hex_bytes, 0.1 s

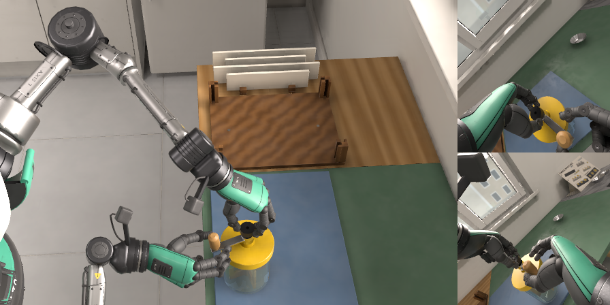R -30 969 631, 73 29 62, 65 2 -76, 35, tips 16 22 124, 24 71 125, 6 72 125, -10 40 66, -21 39 60. L 32 959 665, 0 100 -1, -99 0 12, 21, tips 15 -27 124, 24 -63 126, 6 -63 125, -10 -41 57, -21 -41 52. Base. Camera 1146, 0 74 67, 100 1 0

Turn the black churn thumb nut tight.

800800800800800800A798008008008008008008008008008008008008008008007F97FA7FD8087FF9F7EDE8008008008008008008008008007FC7F47F37F77F07F2800800800
